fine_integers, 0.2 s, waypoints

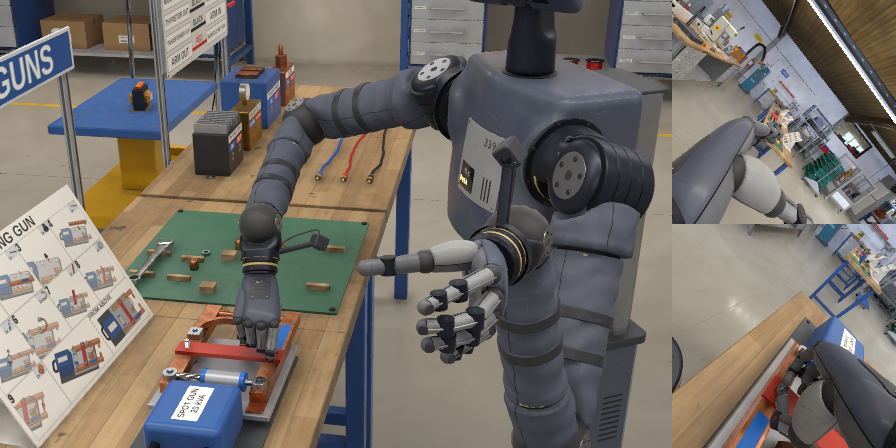R 426 -128 55, 0 0 -100, 31 95 0, 5, tips 17 32 107, 19 60 109, 7 45 63, -10 43 55, -22 42 51. L 462 489 500, 100 7 4, 8 -99 -11, 96, tips 15 12 123, 21 -106 124, 4 -106 125, -13 -107 122, -28 -104 102. Base. Camera 737 1124 872, -30 -86 -41, -95 33 -1
42649,-12831,5514,-4997,-30989,50,481,1741,3242,10665,1858,5962,10868,667,4483,6321,-1039,4308,5548,-2198,4207,5063,46211,48906,50040,-20950,341,-21618,9600,1503,1195,12310,2111,-10565,12424,397,-10618,12530,-1256,-10691,12154,-2816,-10437,10222,0,0,0

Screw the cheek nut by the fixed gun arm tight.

42438,-12807,5401,-9651,-29863,43,0,1983,4939,9681,2206,4122,9700,669,4491,6322,-1063,4342,5528,-2157,4202,5059,46180,48876,50084,-20946,345,-21617,9600,1501,1195,12310,2112,-10563,12425,397,-10616,12531,-1257,-10692,12153,-2816,-10436,10223,-5,-1,-4
